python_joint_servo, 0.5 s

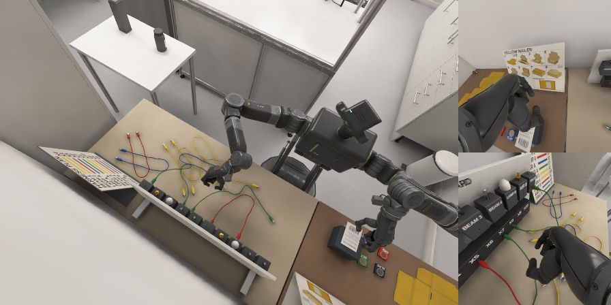R joints 123 66 -103 108 -117 90 -51, 559 -390 130, 43 21 -88, 19 -97 -13, 12, tips 17 28 106, 17 67 108, 6 44 74, -10 40 66, -22 40 58. L joints 141 45 -85 109 -91 104 -79, 468 177 321, 16 -23 -96, -82 -57 0, 12, tips 17 -28 106, 17 -66 108, 7 -43 74, -10 -40 66, -22 -39 59. Torso joints 175. Base. Camera 812 -245 1105, -42 -16 -89, -53 85 9
right.servo_j([2.140, 1.144, -1.789, 1.877, -2.041, 1.576, -0.884])
right.gripper.move(0.012)
right.move_thumb(0.017, 0.028, 0.106)
right.move_index(0.017, 0.067, 0.108)
right.move_middle(0.006, 0.044, 0.074)
right.move_ring(-0.010, 0.040, 0.066)
right.move_little(-0.022, 0.040, 0.058)
left.servo_j([2.460, 0.779, -1.482, 1.902, -1.585, 1.810, -1.379])
left.gripper.move(0.012)
left.move_thumb(0.017, -0.028, 0.106)
left.move_index(0.017, -0.066, 0.108)
left.move_middle(0.007, -0.043, 0.074)
left.move_ring(-0.010, -0.040, 0.066)
left.move_little(-0.022, -0.039, 0.059)
torso.move(0.175)
base.move(0.000, 0.000, 0.000)

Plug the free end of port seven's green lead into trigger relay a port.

right.servo_j([2.125, 1.127, -1.805, 2.180, -2.098, 1.438, -0.888])
right.move_index(0.017, 0.066, 0.108)
right.move_ring(-0.010, 0.040, 0.065)
right.move_little(-0.021, 0.039, 0.060)
left.servo_j([2.461, 0.778, -1.482, 1.900, -1.584, 1.811, -1.379])
left.move_little(-0.021, -0.039, 0.059)
